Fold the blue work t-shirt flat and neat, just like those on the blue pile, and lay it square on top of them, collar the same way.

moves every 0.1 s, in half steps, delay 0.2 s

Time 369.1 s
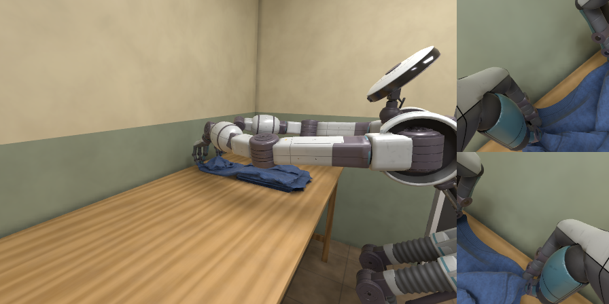C514 R489595625491599505412490546000t519546653i531561654m506556652e631549597 L460596582493600505575509434000t521453654i530434655m505435655e540550463

hold
hold
hold
hold
R505494497501500504500 L505494497502500502500
R511488494503500507500 L509488493503498505500
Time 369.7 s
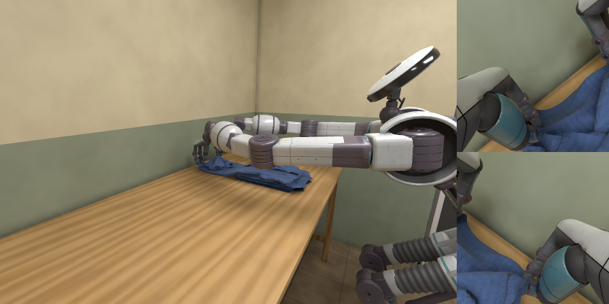C514 R489595625491599505412490546000t519546653i531561654m506556652e631549597 L461595582493600507574510434000t521453654i530434655m505435655e539550461

R517482493503498507500 L514482490505498507500
R518480489503498509500e534494528 L516480488507500507500e485496457
R520480489503498509500 L519480485507500507500e485494453
R523480485505498509500 L521480483507498509500
R525482484504498511500 L525480484507498509500
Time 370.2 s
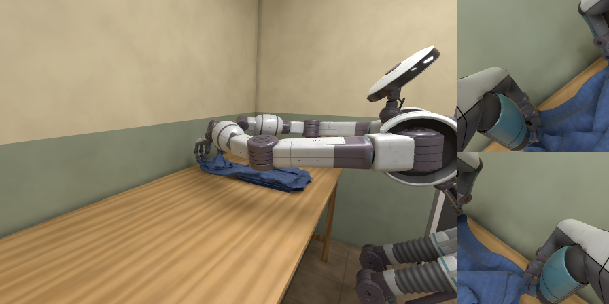C514 R491591623485599507412484545000t519546653i531561654m506556652e637548603 L463591581488599510574516435000t521453654i530434655m505435655e537550454

R529486484504500511500 L527482482507500507500
R531486483503500509500 L529486480507500505500
R534488479503500509500 L532490479507500505500
R536490475503500509500e545502525 L536490477507500507500
R540492476503500507500 L539490474505500507500e493500452
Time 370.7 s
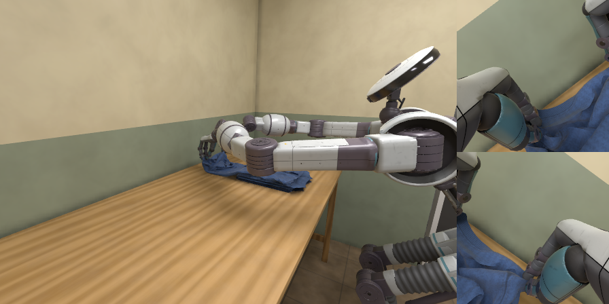C514 R498586619476596512414473543000t519546653i531561654m506556652e649549610 L470586576480596517573526437000t521453654i530434655m505435655e534551441

R543492474505500507500 L543490474505500505500
R543492474503498507500 L543490474505500505500
R541494474503498507500 L543496474505500505500
R540494476503500507500 L541496472505500505500
R541496474501500506500 L541496474503502505500e500502464
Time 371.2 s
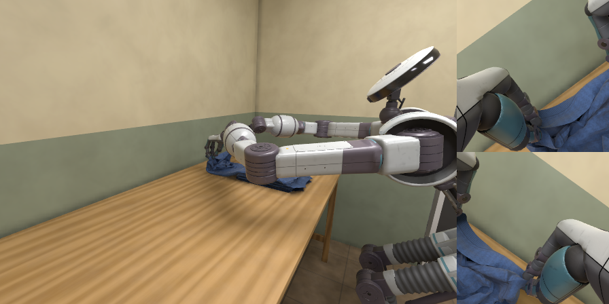C514 R509584613469594515416465542000t519546653i531561654m506556652e661551617 L480583570473594522572535439000t521453654i530434655m505435655e533553428

R538494476501500504500 L538494476503502505500e499498465
R538494478503500505500 L538494476504500503500
R536496477e531500511 L536496475502500502500
R534496479502500502500e531494511 L534496479502500502500
R532496479501500504500 L533498481502500502500
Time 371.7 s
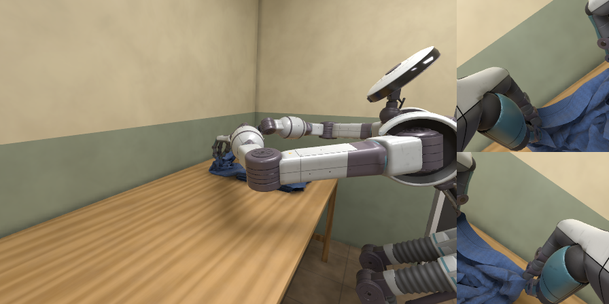C514 R520582606463591518418459540000t519546653i531561654m506556652e671554620 L491582563469591527570541441000t521453654i530434655m505435655e533555418

R531498481 L531498481502500502500
R529498482500500502500 L527496482502500502500
R525498486502500502500 L523498483502500502500
R522500487 L522498487e501496484
R518500489 L520500489
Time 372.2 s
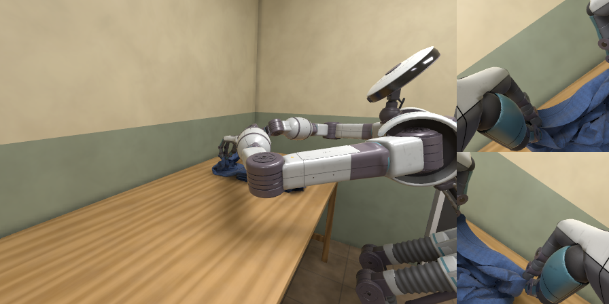C514 R528581601460589519420455540000t519546653i531561654m506556652e678555623 L500581557466590528568544442000t521453654i530434655m505435655e533556411

R516498490500500500500 L516498490500500500500
hold
R502500498 L502500498
L500502500500500500500
hold
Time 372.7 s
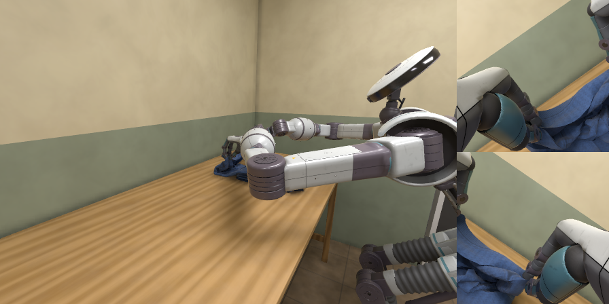C514 R533580598459589520420454540000t519546653i531561654m506556652e682555623 L504580555465589529568545442000t521453654i530434655m505435655e533556408

hold
hold
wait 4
B494500500
B482499500
B468499500
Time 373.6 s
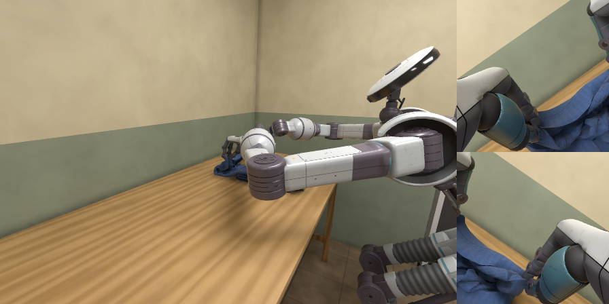C514 R533580598459589520420455540000t519546653i531561654m506556652e682555623 L504580555465589529568545442000t521453654i530434655m505435655e533556408

B456498500
B446498500
B441497500
B440497500
B444498500
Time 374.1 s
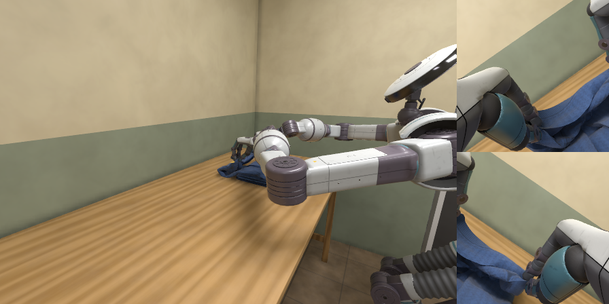C514 R548580588459589520420455540000t519546653i531561654m506556652e697555614 L520580545466589529568545442000t521453654i530434655m505435655e549556399

B450498500
B460498500
B473499500
B487500500
hold
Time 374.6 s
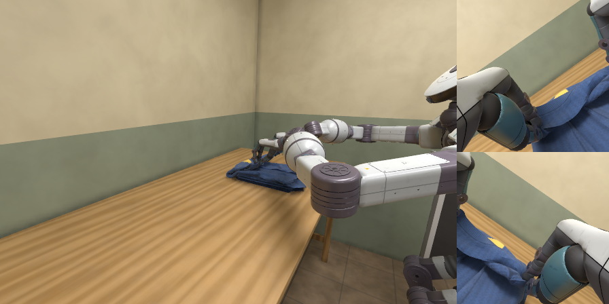C514 R574580573459589520420454540000t519546653i531561654m506556652e722555599 L546580530465589529568546442000t521453654i530434655m505435655e574557384

hold
hold
hold
hold
hold
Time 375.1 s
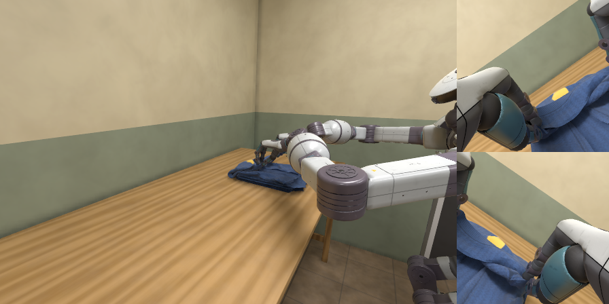C514 R576581572459589520420455540000t519546653i531561654m506556652e725555597 L547581528466589529568545442000t521453654i530434655m505435655e577557382

hold
hold
hold
hold
hold
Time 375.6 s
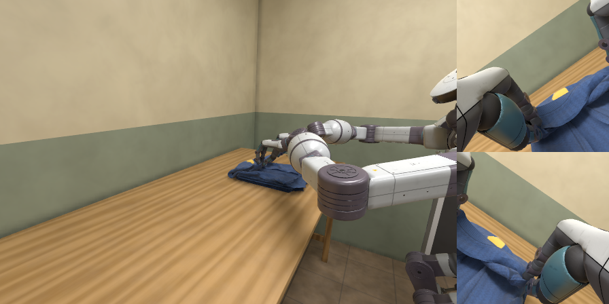C514 R576580571459589520420455540000t519546653i531561654m506556652e725555597 L548580528465589529568545442000t521453654i530434655m505435655e577556382

R507500497 L507500497
R511500492500500502500 L511500492502500502500
R518500489502500502500 L518500489
R523502485502500502500 L522502487502500500500
R525504486502500502500 L523502483502500502500
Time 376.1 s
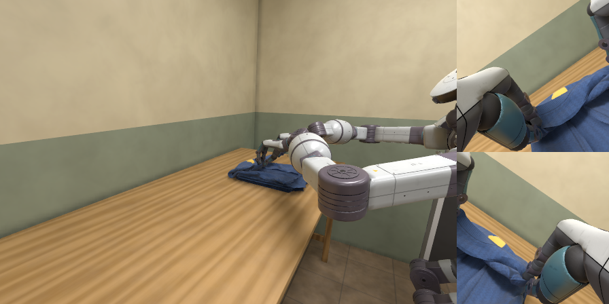C514 R577580571459589520421454540000t519546653i531561654m506556652e726556597 L549580527465589530567546442000t521453654i530434655m505435655e577557381

R525506484502500502500 L525504482504500503500
R527504482501500504500 L529504482504500503500e503504480
R531504481501500504500 L531506481504500503500e503502482
R534506479502500502500e524502504 L534506479501500504500
R534508479502500502500e522502503 L532508479501500504500
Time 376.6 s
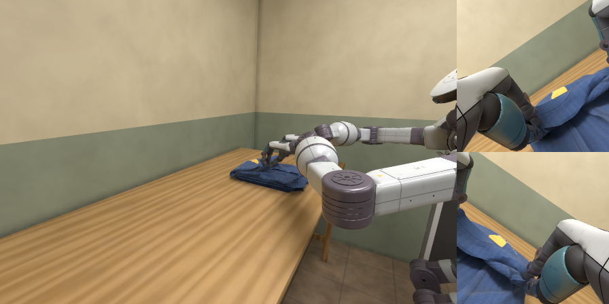C514 R584581566456587522422451539000t519546653i531561654m506556652e731558598 L555581523463587532566549444000t521453654i530434655m505435655e578559376

R531506481503500505500e526506504 L532506479504500503500
R532510479503500505500e522510501 L534510479504500503500
R531508481501500504500e522508501 L531508481
R531512483502500502500e522510501 L531510481502500502500
R529512482502500502500e520510501 L529510482504500503500
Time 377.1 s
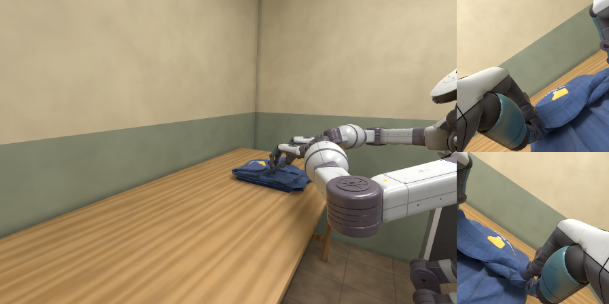C514 R593583561452585524424447538000t519546653i531561654m506556652e737560599 L564583518460585535564553445000t521453654i530434655m505435655e579561371

R525510482501500504500e518508501 L525510484504500503500
R523510485 L523510485502500502500
R520508489502500502500 L520508487
R518506491 L518506491500500502500
R513506492 L513506492502500502500
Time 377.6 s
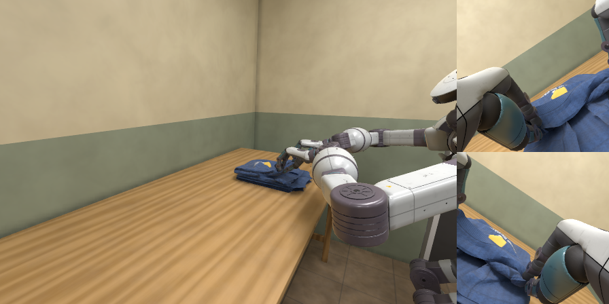C514 R600586556450583525426444537000t519546653i531561654m506556652e743562599 L572586513458583537563556446000t521453654i530434655m505435655e581564367

R507504495 L507504495
R503502496
L500500500
hold
hold
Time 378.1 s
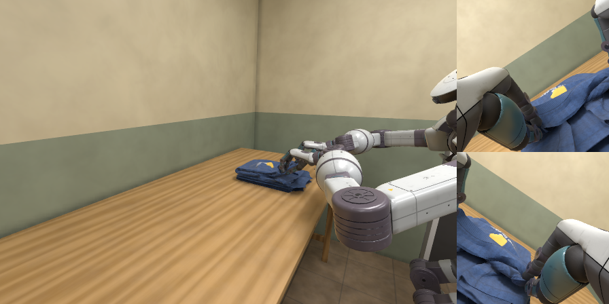C514 R603587554449582525426443536000t519546653i531561654m506556652e745563599 L575587511456582537562557447000t521453654i530434655m505435655e581566366

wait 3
R504500499500500502500 L505502497
R509502495 L507502495502500502500
R513504492501500504500 L509504493
R514504490 L509506491502500502500
R516506490501500504500 L509508491503500505500
R516508488503500505500 L509510491503500505500
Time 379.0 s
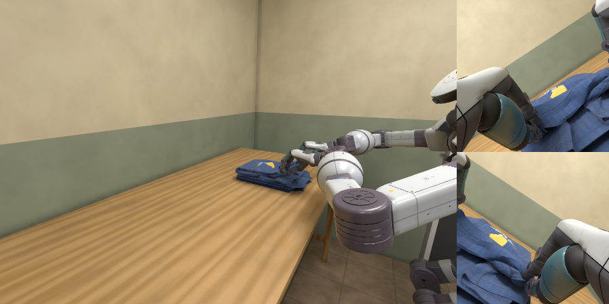C514 R605587554448581526427442536000t519546653i531561654m506556652e746564599 L576587511456581538562558447000t521453654i530434655m505435655e582567365

R516510488503500505500 L509510491503500505500
R514510490501500504500e508506499 L507510491e506504491
R511512492501500504500e506506499 L505512493502498502500e503504494
R509512493501500504500e507508497 L505512495504498503500e503506494
R507514495501500504500 L503512496504500503500e505508495
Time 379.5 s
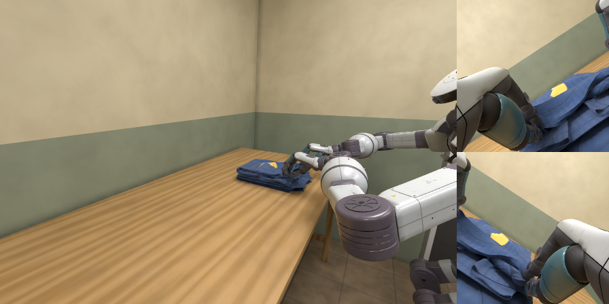C514 R609589551444579527430438535000t519546653i531561654m506556652e749567598 L578590508453578540560562449000t521453654i530434655m505435655e583569363

R505510495 L503508496
R503506496502500500500
hold
hold
hold
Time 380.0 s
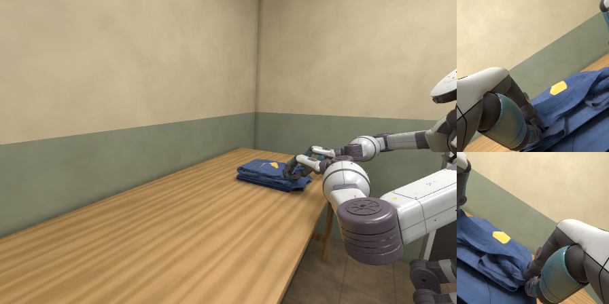C514 R610592549442576529432435534000t519546653i531561654m506556652e750569598 L579592507451577542559564450000t521453654i530434655m505435655e584571362

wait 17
Rt504520493i498486494 Lt503477492
Rt504511496i498496498m500507501 Lt502487495i500507497m501501498
Rt503495500i499512502m499521505 Lt501504498i500489500m501489499
Rt502486501i499522501m499524503 Lt500515500i500483500m501487500
Rt504485501i500524500m500517500 Lt500517500i500482500m500484500
Ri500517498m501512499 Li500490500
Rt500497500i500507499m501506500 Lt500505500
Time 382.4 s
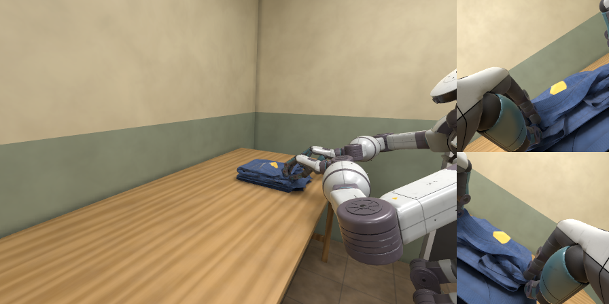C514 R610592549442576529432436534010t520541653i530569657m505574655e750569598 L579592507451577541559564450011t522457652i530425655m506426654e584571362

Ri500501500
R502500500 Lt500503501i500501500
R502500498 L500500498
R505498497 L503498496
R505496497 L507496497
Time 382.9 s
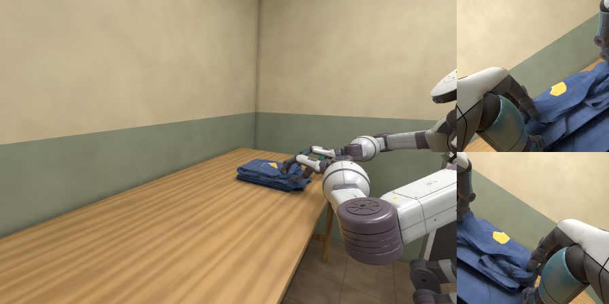C514 R610592549442576529432436534033t521531653i530585655m506585654e751569598 L579592507451577541559564450031t522467653i530415655m506415654e584571362

R507494495 L509494495
R511492494 L509492493
R513490494498500498500 L510490489498500500500
R517488493497500495500 L512488488496500497500t500499500
R520484491497500495500 L514484488497500495500t500499500
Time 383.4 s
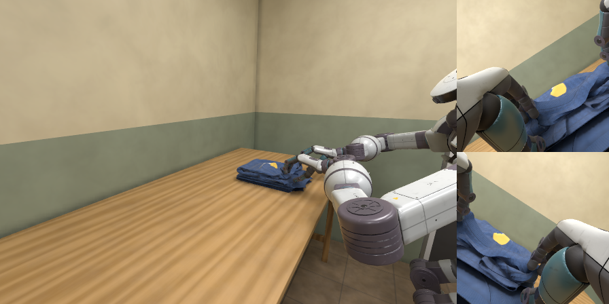C514 R612591548442576529432436534033t521531653i530584655m506585654e751569598 L581591506451577542559564450033t521469653i530416655m506415654e584570361

R518480491497500493500 L514480488495500495500
R513478494495500491500e497474506 L510478487493500493500
R508474499496500489500e491468505 L506474489493500491500
R503470505494502487500e491468507 L504470490491500491500
R503468509492502485500 L499468492490500488500
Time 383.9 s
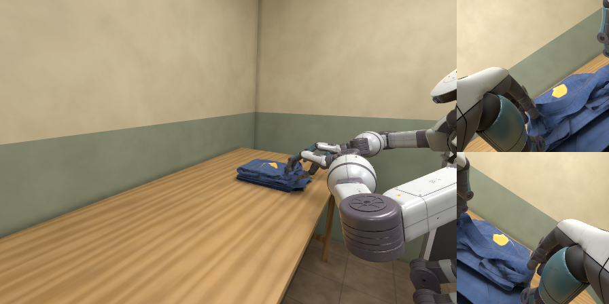C514 R617586546446580526428440536033t521531653i530584655m506585654e752565599 L584586503455580538561559448032t522469653i530416655m506415654e583567360

R502466511493502483500 L497466491488498486500
R503464509491502480500 L497466493486498486500e488456512
R503464509489502480500 L497464493484498483500
R500464510489502480500 L497464493485498481500
R500466510491502480500e481460503 L495464495484498483500
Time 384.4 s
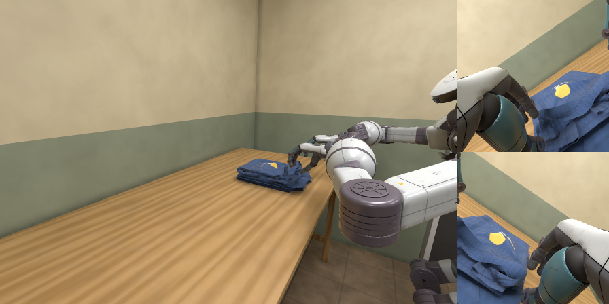C514 R619578548459589521421454541033t521531653i530584655m506585654e749556600 L585578500464588530568547443032t522469653i530416655m506415654e581558361

R501466508491502482500 L494468497484498483500
R503470509491502482500 L494472497486498484500
R501476508492502485500 L494476497490498486500
R501482506494502489500 L494482497491498491500
R500490502497500493500 L498490500
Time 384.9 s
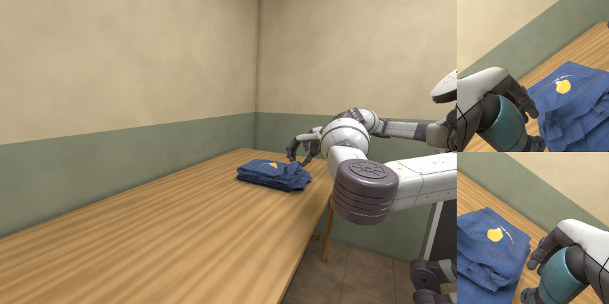C514 R620569550476596513415473546033t521531653i530584655m506585654e745547601 L585569498479596517575527439032t522469653i530416655m506415654e579548366

hold
L500500500
hold
R498500502t500503500i500498500m500498500 L500500502t500497500i500504500m500502500
R489500504498496498500t500506500i500495500m500495500 L494502509498504498500t500495500i500506500m500505500
R479502507498492498500t500506500i500495500 L487504518497508495500t500495500i500507500
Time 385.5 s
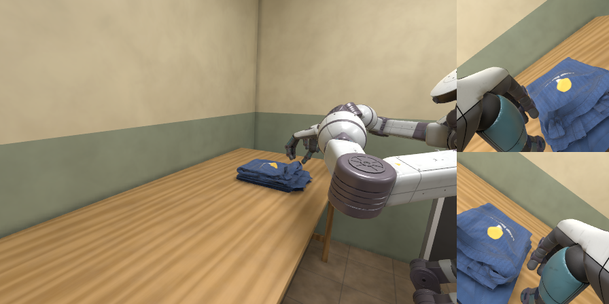C514 R620567550482598510414479547033t521531653i530584655m506585654e743544601 L584567498483598513576521439032t522468653i530416655m506415654e578546367

R470504509499490496500t500505500i500495500m500495500 L482506523497510495500t500495500i500507500m500505500
R464506508497490495500t500505500i500495500m500495500 L481506527497512495500t500495500i500507500m500505500
R460506510497488495500t500505500i500495500m500495500 L479508531497512495500t500495500i500506499m500505500e497498518
R458508512499486496500t500505500i500494500m500495500 L477510533497514495500t500495500m500505500e497498518
R455512513499486494500t500505500i500494500m500495500e474498496 L476514537495514495500t499495500m500505500e495502521
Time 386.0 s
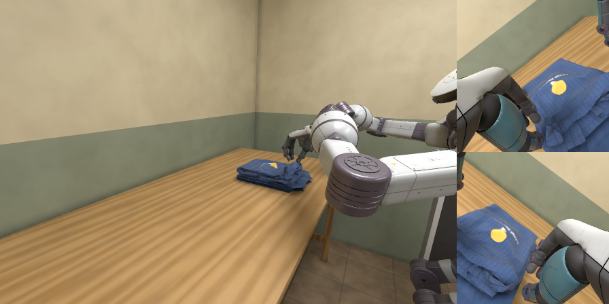C514 R613568552485599507410483540016t521540653i530576655m506577655e740545601 L580568503488599511571516432015t522461653i530427655m506423654e578547370

R451516513497486493500t500501500i500498500m500499500e468498495 L474516538495514495500t500499500m500500499
R447516514497486493500t500505498i500496498m500498499 L471518540495514495500t500496499i500503500m500501500
R447518514497486493500t500502500i500499500m500498500 L471520540495514495500t500498500i500500501m500502501
R449522512497488493500t500502500i500498500m500499500 L471522540495512495500t500497499i500500499m500501500
R449524512499488494500t500504499i500497499m500499499 L471524540495512495500t500494499i500503499m500502499
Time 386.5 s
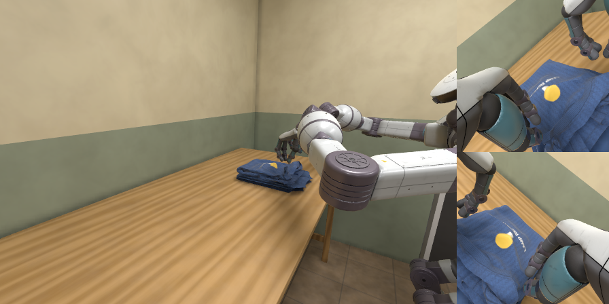C514 R600571555491600503404491528004t522546653i530569654m506572654e731545599 L573572513494600506562509422005t522455653i530431654m506427654e576547377

R447526514499488494500t500499500i500501500m499499500 L469528540495512495500t499500500i500499500m500501500
R447530514499490494500e456504487 L471530540494510497500t500502501e498504538
R452534511499492494500m500500501 L474532534496508497500t500503501
R462534508499494496500 L479532527498506498500
R475534506 L487534516498502500500
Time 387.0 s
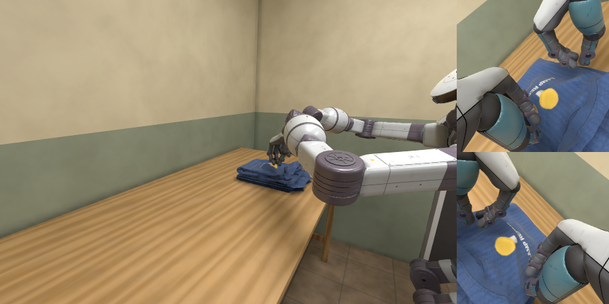C514 R586579559498600500402498517003t522546653i530570654m505570654e719547596 L566580524499600501554501416003t521453653i530430654m506430655e576549388

R485534504500498500500 L493534509
R493534503 L497532506
R498534502 L498532502
R498530502 L498528500
R498524502 L500524500
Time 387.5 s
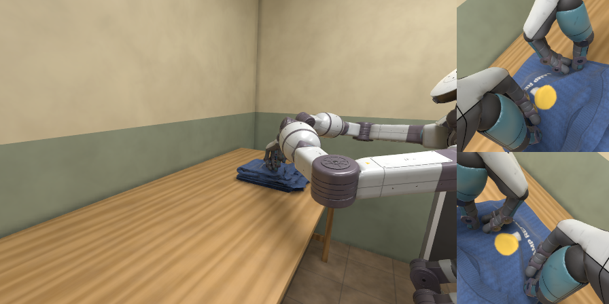C514 R581588560500600500401500515004t522546653i530570654m506570655e714552594 L563589528500600500553499415004t521454653i530430654m506430655e576553392

R500512500
L500504500
hold
hold
hold
